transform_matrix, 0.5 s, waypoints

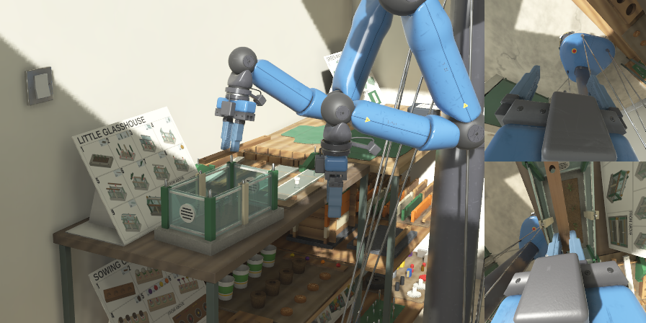R 473 7 222, 12 22 -97, 86 -50 -1, 19. L 212 251 155, 0 0 -100, 0 -100 0, 94. Base. Camera 301 1917 734, 7 -96 -28, -100 -7 1
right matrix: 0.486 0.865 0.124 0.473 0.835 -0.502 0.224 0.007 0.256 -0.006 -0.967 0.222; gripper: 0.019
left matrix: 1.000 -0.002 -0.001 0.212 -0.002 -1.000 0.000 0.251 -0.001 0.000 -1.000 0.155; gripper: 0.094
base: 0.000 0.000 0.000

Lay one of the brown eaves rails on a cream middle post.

right matrix: 0.498 0.858 0.126 0.449 0.829 -0.514 0.223 0.087 0.256 -0.006 -0.967 0.189; gripper: 0.001
left matrix: 1.000 -0.002 0.000 0.212 -0.002 -1.000 -0.001 0.251 0.000 0.001 -1.000 0.155
